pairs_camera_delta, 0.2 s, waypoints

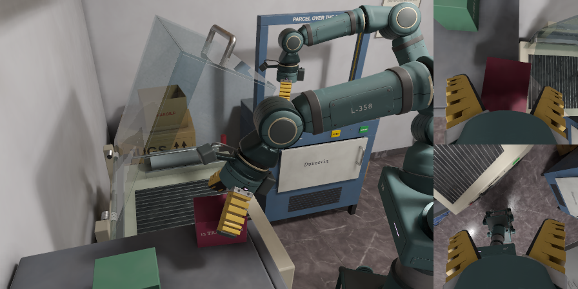R 240 -164 1106, 1 87 49, 25 -48 84, 87. L 4 120 576, -48 80 37, -14 -49 86, 87. Camera 1642, -1 -87 -49

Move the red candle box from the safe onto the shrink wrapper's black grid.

R: position x=+0 y=+0 z=+0 | L: position x=+0 y=-1 z=-1 grip=-23
